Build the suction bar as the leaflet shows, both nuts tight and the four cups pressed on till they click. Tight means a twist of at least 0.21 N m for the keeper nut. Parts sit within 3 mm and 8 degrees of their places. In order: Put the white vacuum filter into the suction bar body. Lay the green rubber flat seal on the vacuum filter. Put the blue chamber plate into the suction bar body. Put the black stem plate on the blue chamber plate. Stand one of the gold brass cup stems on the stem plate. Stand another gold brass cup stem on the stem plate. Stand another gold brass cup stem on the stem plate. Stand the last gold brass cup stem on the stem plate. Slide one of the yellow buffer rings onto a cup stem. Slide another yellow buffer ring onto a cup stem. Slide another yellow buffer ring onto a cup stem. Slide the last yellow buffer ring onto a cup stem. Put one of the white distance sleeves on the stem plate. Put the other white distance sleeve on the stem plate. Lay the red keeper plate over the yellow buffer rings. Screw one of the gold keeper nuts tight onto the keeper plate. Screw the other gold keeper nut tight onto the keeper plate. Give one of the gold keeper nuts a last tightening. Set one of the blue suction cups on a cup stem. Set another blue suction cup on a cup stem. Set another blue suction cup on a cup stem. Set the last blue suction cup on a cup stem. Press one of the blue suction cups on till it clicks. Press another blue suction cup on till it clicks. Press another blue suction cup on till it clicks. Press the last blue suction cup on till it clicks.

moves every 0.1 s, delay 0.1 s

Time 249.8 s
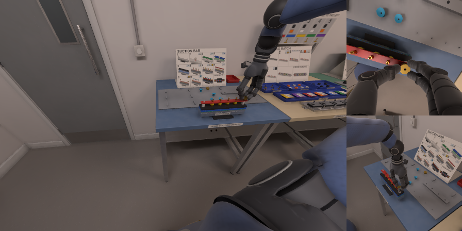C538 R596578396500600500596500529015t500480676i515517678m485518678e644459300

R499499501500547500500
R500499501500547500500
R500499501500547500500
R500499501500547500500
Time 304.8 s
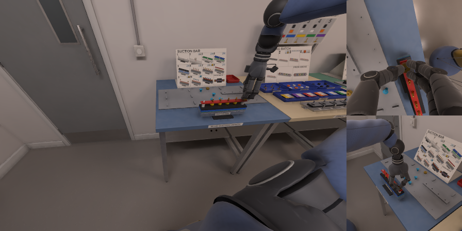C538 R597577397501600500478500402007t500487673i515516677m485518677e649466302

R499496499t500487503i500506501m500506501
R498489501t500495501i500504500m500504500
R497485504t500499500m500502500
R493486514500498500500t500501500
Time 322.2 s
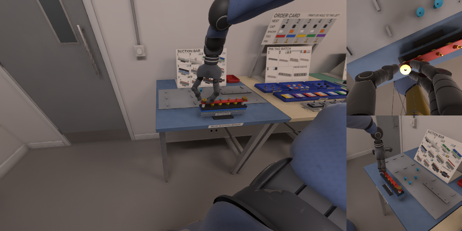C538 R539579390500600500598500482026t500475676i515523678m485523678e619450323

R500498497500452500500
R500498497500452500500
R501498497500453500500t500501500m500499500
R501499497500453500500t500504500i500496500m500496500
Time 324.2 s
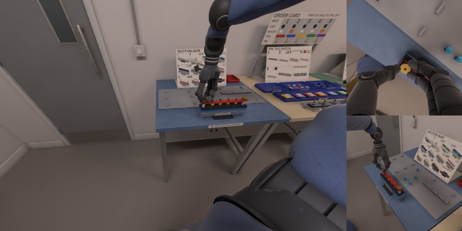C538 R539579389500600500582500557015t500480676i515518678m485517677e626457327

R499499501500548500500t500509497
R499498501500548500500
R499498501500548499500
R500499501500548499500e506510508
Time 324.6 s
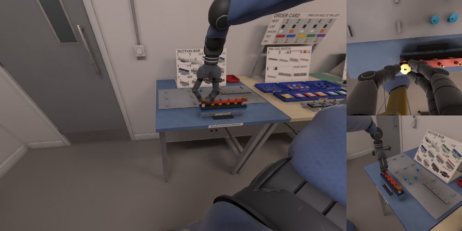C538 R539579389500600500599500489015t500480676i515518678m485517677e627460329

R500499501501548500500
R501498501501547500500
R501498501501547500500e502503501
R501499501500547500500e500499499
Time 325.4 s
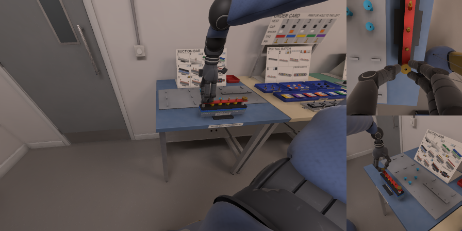C538 R539579390499600500503500400015t500481676i515519678m485519678e630464332

R501498499500548499500
R501499499500548500500
R502498498501548500500e509512504
R501498498501548500500
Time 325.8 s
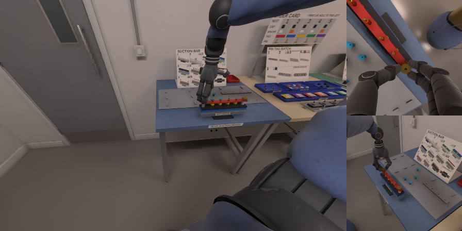C538 R540579390500600500437500423015t500481676i515519678m485519678e631466333

R500499498500548500500
R500499498500548500500
R500498498500548499500
R500498498500548499500
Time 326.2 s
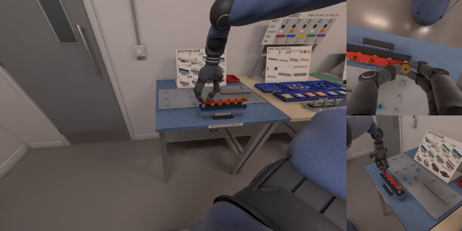C538 R540579389500600500401500484015t500482676i515519678m485519678e633469334

R499499498501548500500
R499498498501548500500
R499498498500547500500e505509505
R499499498500548500500
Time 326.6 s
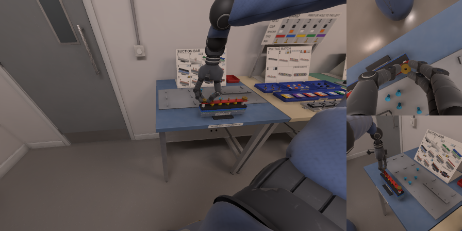C538 R540579389500600500420500560015t500481676i515519678m485518678e634472336

R499498498500548500500
R499498498500546500500t500505498i500495498m500495498
R499499498501538500500t500502500i500499500m500499500e498499499
R499498499501525500500t500499500i500501500m500501500
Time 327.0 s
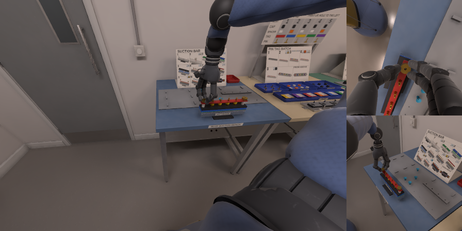C538 R540579388500600500469500595015t500480676i515519678m485518678e635473336

R500498499500502500500t500498500i500503500m500503500
R500499499500481500500t500497500i500504500m500504500
R500499499500465500500
R501498499500456500500t500498499
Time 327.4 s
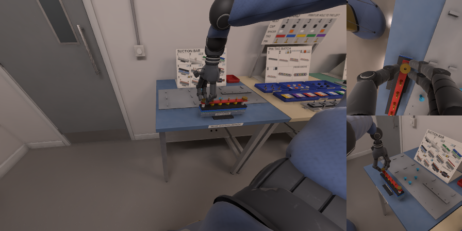C538 R540579389500600500463500593022t500477677i515522678m485521678e634471335

R501498499500453500500
R501498500500452500500t500499500
R500498500500452500500
R500498500500452500500
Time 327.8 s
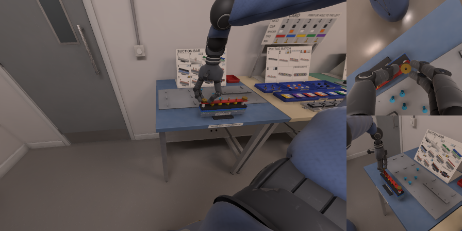C538 R540579389500600500411500546025t500476676i515523678m485523678e633469334

R500499500500452500500m500501500
R499499500500452500500
R499498500500453500500e498498500
R499498500500453500500
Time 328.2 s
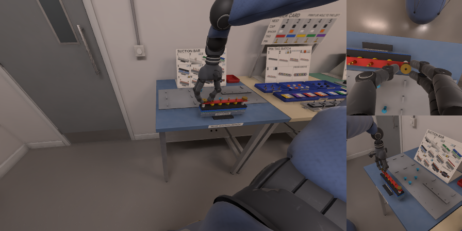C538 R540579389500600500403500476025t500476676i515524678m485523678e632466332

R499499500500452500500
R499499500501453500500t500499500
R498498500501453500500
R498498499500452500500
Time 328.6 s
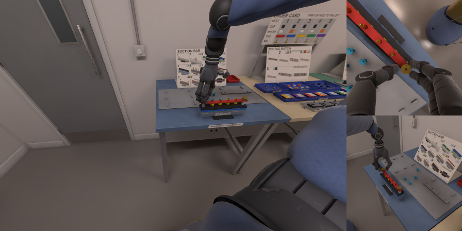C538 R540579390500600500443500418026t500475676i515524678m485524678e630464331

R498498499500452500500
R498498499500453500500
R498498498500453500500
R498498498500452500500
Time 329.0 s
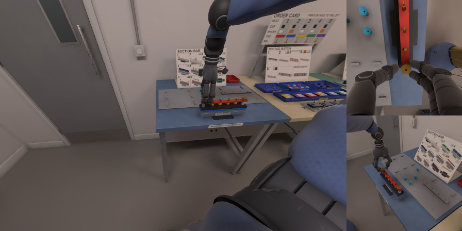C538 R539579390500600500511500401026t500475676i515524678m485524678e627460330

R498498498500452500500
R499499498500452500500e499498498
R499499498500453500500
R499499498500452500500
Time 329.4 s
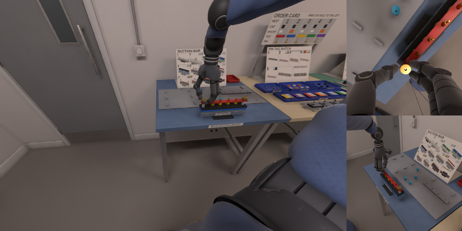C538 R539579390500600500574500433026t500475676i515524678m485524678e625457328

R499498497500452500500
R499498497500453500500
R499498497500452500500
R500498497500452500500
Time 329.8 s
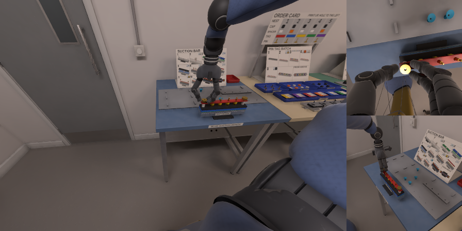C538 R539579389501600500600499507026t500475676i515524678m485524678e622453325

R500498497500453501500
R501499497500453500500t500505500i500495500m500495500
R501499497500452500500
R500498498500455500500t500505500i500495500m500495500e501500500
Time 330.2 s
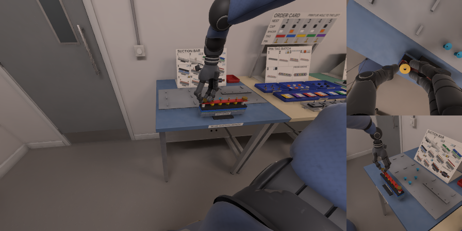C538 R539579389500600500576500565022t500477677i515521678m485521678e621451323

R501498498500462500500t500499500i500500499m500495500e510512507
R501499498500472500500t500501500i500499500m500499500e512514509
R500499499500486500500t500505499i500496499m500498499
Rt500509497i500493498m500496498
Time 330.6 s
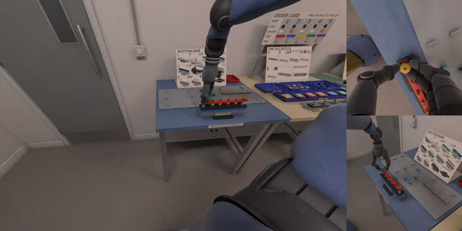C538 R539579388500600500535500594019t500478677i515520678m485518678e623453324

Rt500511496i500492498m500495498
R499499499500500500500i500492497m500494498
hold
R499498499500502500500t500507498i500494499m500496499
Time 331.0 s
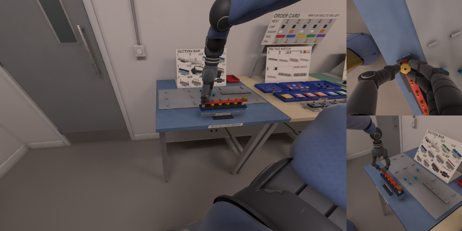C538 R539579388500600500534500594016t500480676i515519678m485517678e623453325

R499498499500512500500
R499498499500524500500
R499499499500536500500i500494498m500495498
R498499500500544500500
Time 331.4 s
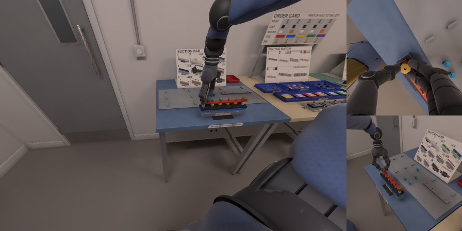C538 R539579389500600500563500577016t500480677i515518678m485518678e624455326

R498498500500547500500t500508497
R499499500501547500500t500510497i500494498m500494498
R499499500501548500500t500510496
R499498500500548500500m500493498
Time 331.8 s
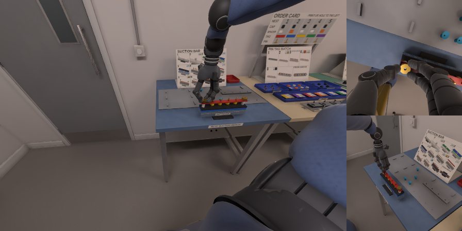C538 R539579389500600500597500526015t500480677i515518678m485518678e625457327

R499499501500548500500e506511508
R500499501500547500500
R500498501500548500500
R500498501500548500500
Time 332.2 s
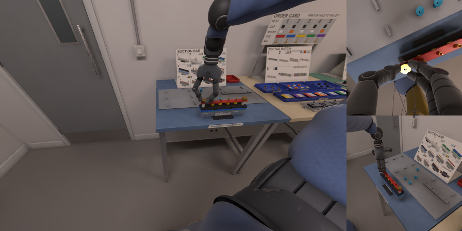C538 R539579390500600500585500448015t500481676i515518678m485518678e627461330

R501498501501547500500
R501498500501547499500
R501498500500548499500
R501499500500548500500
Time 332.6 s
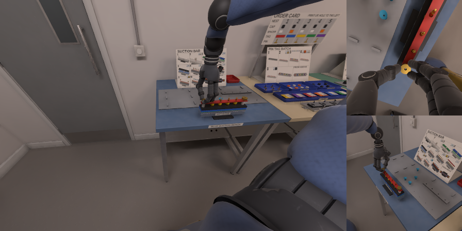C538 R539579390500600500538500408015t500481676i515518678m485518678e628462331

R501499499501547500500e509513505
R501498499501548500500
R501498499500548500500
R501498499500548500500t500508497i500492497m500491497
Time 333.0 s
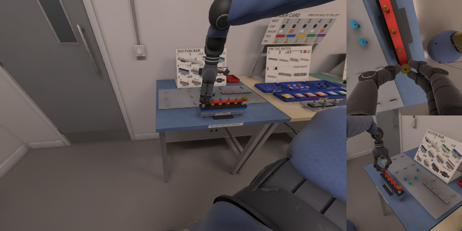C538 R540579390500600500468500405015t500481676i515519678m485519678e631466333

R501499499501548499500
R501498498501548499500
R501498498500548500500
R501499498500548500500
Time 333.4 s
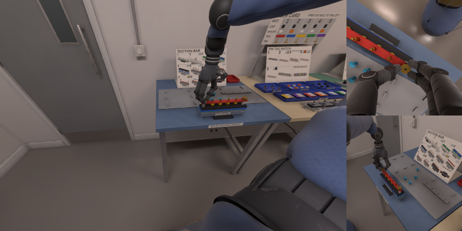C538 R540579390500600500413500450015t500481676i515518678m485518678e632468334

R500498498500547500500
R500498498501548500500e505509505
R500498498501548500500
R500498498500547500500
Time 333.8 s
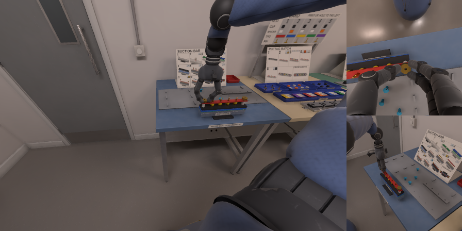C538 R540579389500600500402500520015t500481676i515518678m485518678e634471335

R499498498500547500500
R499498498500546499500e498497498
R499498498500545499500e496490494
R499498498500544500500t500507498i500494498m500494498
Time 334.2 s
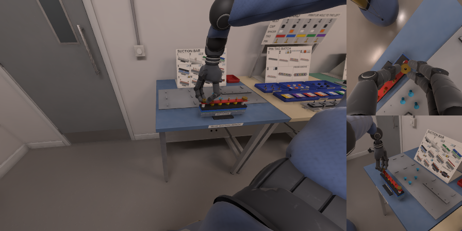C538 R540579389500600500438500579015t500481676i515518678m485518678e634471335

R499498498501538500500t500503499i500498499m500498499e497490493
R500498499501529500500t500499500i500501500m500501500e494486491
R500498498500507500500t500498500i500502500m500502500
R500498499500485500500t500497500i500503500m500503500
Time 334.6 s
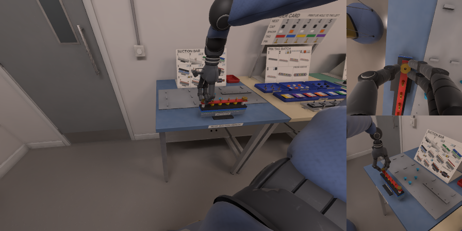C538 R540579388500600500482500598017t500479677i515519678m485519678e631466332

R501499499500467500500t500497500i500503500m500504500
R501499499500457500500i500503500m500503500
R501498499500453500500
R500498500500452500500
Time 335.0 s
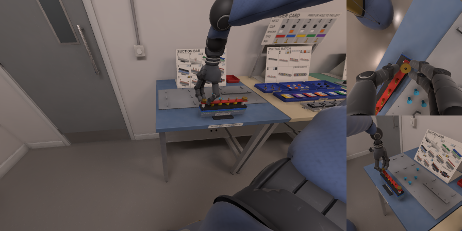C538 R540579389500600500436500577024t500476677i515523678m485522678e631464331

R500498500500453500500
R500498500500454500500m500501500e502504502
R500498500500454500500
R500499500500454500500t500499500
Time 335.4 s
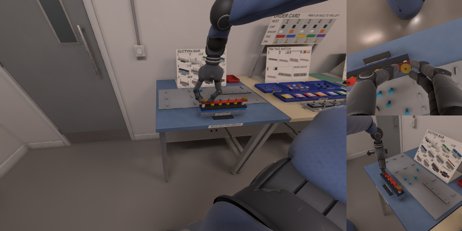C538 R540579389500600500400500508025t500476677i515524678m485523678e630463330

R499499500500453500500
R498498500500452500500
R499498500500452500500
R499499500500452500500
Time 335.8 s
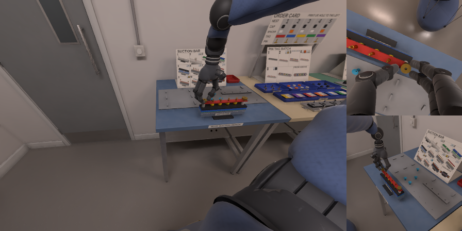C538 R540579390500600500415500448026t500475677i515524678m485523678e628461329

R499499500500452500500
R498498499501453500500
R498498499501453500500
R498498499500452500500
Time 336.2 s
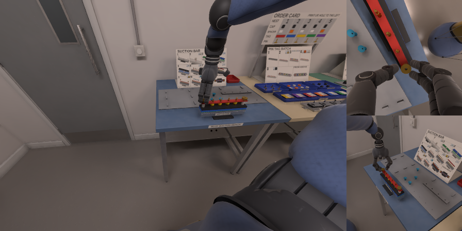C538 R540579390500600500470500405026t500475677i515524678m485524678e626457327

R498498499500452500500
R498498498500453500500
R499498498500452500500
R499498498500452500500
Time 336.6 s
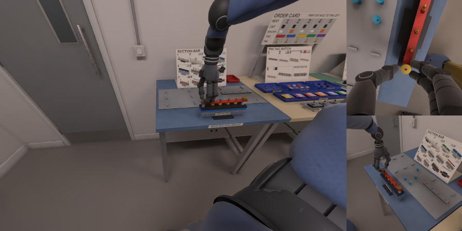C538 R539579390500600500540500409026t500475677i515524678m485524678e623454326

R498499498500452500500
R498499497500453500500
R499498497500453500500
R500498497500453500500
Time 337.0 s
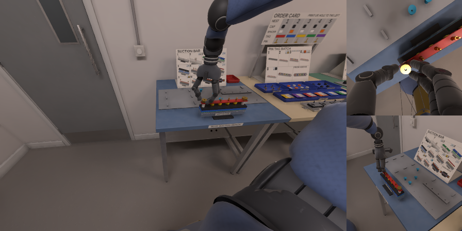C538 R539579390500600500591500458026t500475677i515524678m485524678e619450324

R500498497500452501500
R499498497500452501500
R500499497500453500500
R500499497500452500500t500503500i500497500m500497500
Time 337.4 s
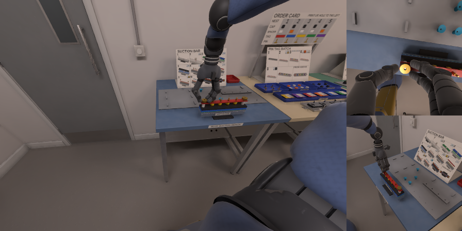C538 R539579389500600500596500529026t500475677i515524678m485524678e617448321

R501498498500452500500t500505500i500495500m500494500
R501498498500453500500t500505500i500495500
R501499498500460500500t500501500i500495500m500494500e506506504
R500499498500470500500i500498500m500494500e519520513
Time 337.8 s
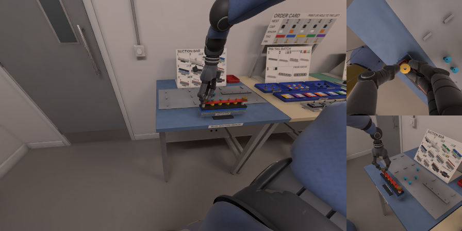C538 R539579389500600500554500584018t500479677i515520678m485519678e615444319

R501499499500482500500t500503499i500498499m500498499e518519512
R499499499500493500500t500507498i500496498m500497498
R498498498t500511496i500493497m500496497
Rt500510497i500494498m500496499
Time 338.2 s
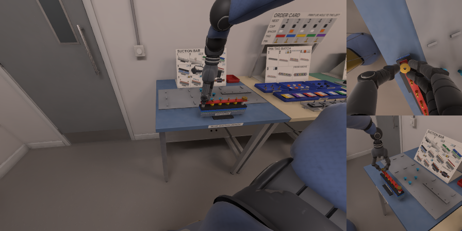C538 R539579388500600500534500594016t500479677i515519678m485516678e620450322

R499498499500501500500t500509497i500493498m500494498
R499498499500509500500t500510496i500492497e511514510
R499498499500520500500e518522515
R499499500500532500500m500493497
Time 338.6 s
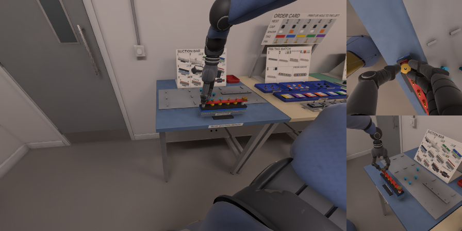C538 R539579388500600500543500590015t500481676i515519678m485517678e622451323

R498499500501542500500t500509497
R498498500501547499500
R498498500500549500500
R499498501500549500500
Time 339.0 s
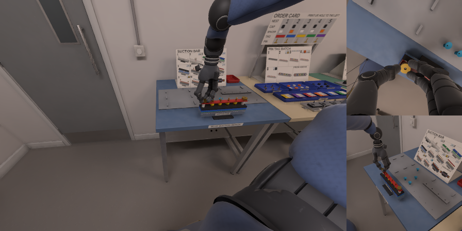C538 R539579389500600500588500548015t500480676i515518678m485517678e625456327

R499498501501548500500e507511508
R499498501501548500500
R500498501500548500500
R500498501500549499500
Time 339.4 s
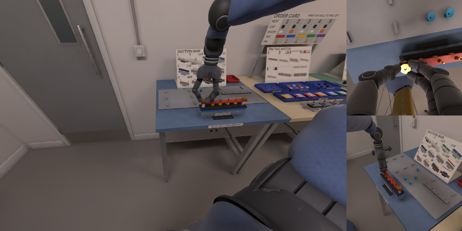C538 R539579389499600500595500470015t500481676i515518678m485517678e627461330

R500498501500548499500
R501498501501548500500
R501498501501548500500
R501498500500547500500e502504501
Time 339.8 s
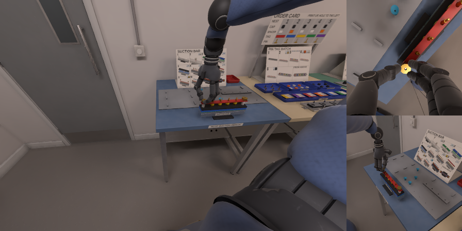C538 R539579390500600500559500419015t500481676i515519678m485518678e628462331

R501498500500547500500
R502498500501547499500
R502498500501547499500
R502498499500548500500
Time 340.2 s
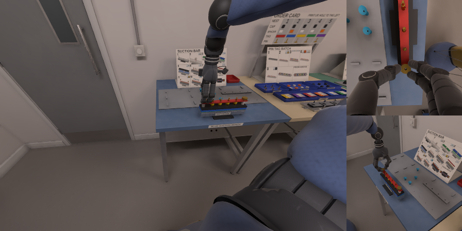C538 R539579390500600500493500400015t500481676i515519678m485518678e629463332

R502498499500548500500
R502498499500548500500
R501498498500549499500
R501498498501549499500
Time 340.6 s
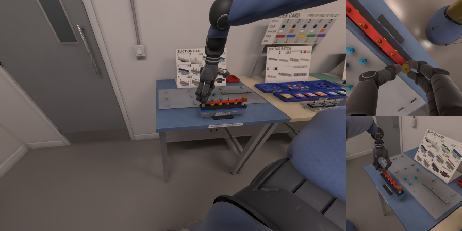C538 R540579390500600500429499430015t500481676i515519678m485518678e631466333

R501498498501548500500
R501498498500548500500
R500498498500548500500
R500498497500549500500
